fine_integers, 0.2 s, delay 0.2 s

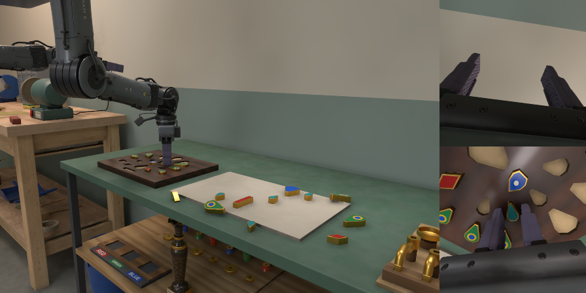R 380 -116 36, -1 0 -100, 61 79 -1, 27. L 414 246 340, 98 -3 -17, 4 100 4, 94. Base. Camera -305 -985 323, 72 66 -21, 68 -74 1
38037,-11578,3560,-10076,-29710,89,2719,41354,24587,33953,618,17424,100,9400,0,0,0

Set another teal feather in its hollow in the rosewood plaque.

38034,-11711,4478,-10081,-29709,90,2794,41354,24587,33953,621,17424,103,9400,6,-3,-2
